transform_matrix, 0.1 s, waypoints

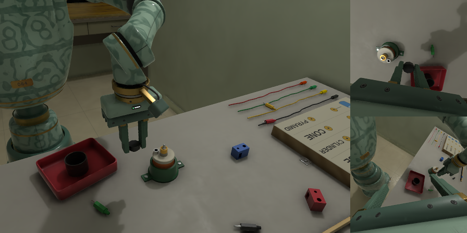R 435 -84 294, -19 72 -66, 72 56 41, 110. L 605 176 126, 0 0 -100, -5 -100 0, 27. Base. Camera 1016 7 484, -70 46 -54, 52 85 5
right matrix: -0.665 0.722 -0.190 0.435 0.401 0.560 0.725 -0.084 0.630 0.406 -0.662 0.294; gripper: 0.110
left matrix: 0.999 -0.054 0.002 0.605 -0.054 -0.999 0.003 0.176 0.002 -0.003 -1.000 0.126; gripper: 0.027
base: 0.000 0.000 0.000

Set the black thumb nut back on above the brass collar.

right matrix: -0.665 0.722 -0.190 0.435 0.402 0.561 0.724 -0.083 0.629 0.406 -0.663 0.294
left matrix: 0.972 0.236 -0.005 0.600 0.236 -0.972 0.007 0.239 -0.003 -0.008 -1.000 0.135; gripper: 0.000
base: 0.000 -0.001 0.000
